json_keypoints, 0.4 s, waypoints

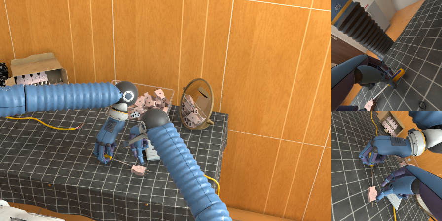R 718 -279 670, -6 -4 -100, 79 61 -7, 13, tips 15 22 144, 20 64 144, 1 35 81, -9 32 71. L 729 -159 639, 1 1 -100, 96 -27 1, 11, tips 15 -28 145, 25 -55 143, 5 -52 142, -9 -36 58. Camera -521 -616 1936, 76 15 -64, 22 -97 3
{"right": {"points": [725.6, -274.1, 789.7, 705.6, -288.6, 671.1, 731.3, -268.8, 668.8], "thumb": [15.2, 21.7, 144.4], "index": [20.3, 63.9, 143.8], "middle": [0.6, 34.5, 80.7], "ring": [-8.9, 31.8, 70.8]}, "left": {"points": [728.0, -160.4, 758.7, 744.0, -163.3, 638.8, 714.3, -154.9, 638.6], "thumb": [15.3, -27.5, 144.7], "index": [25.1, -54.8, 142.8], "middle": [5.0, -52.0, 142.2], "ring": [-8.9, -36.1, 57.9]}}

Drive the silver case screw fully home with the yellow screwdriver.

{"right": {"points": [721.4, -269.9, 783.4, 695.2, -280.6, 664.9, 734.2, -265.3, 662.3], "thumb": [14.9, 15.9, 144.4], "index": [19.8, 69.1, 143.3], "middle": [0.1, 34.5, 81.0], "ring": [-9.8, 31.8, 70.8]}, "left": {"points": [730.5, -147.5, 760.6, 741.4, -149.0, 640.7, 721.9, -143.6, 640.5], "thumb": [19.1, -54.9, 141.7], "index": [20.8, -39.0, 135.2], "middle": [5.2, -41.4, 136.6], "ring": [-8.8, -35.4, 57.7]}}
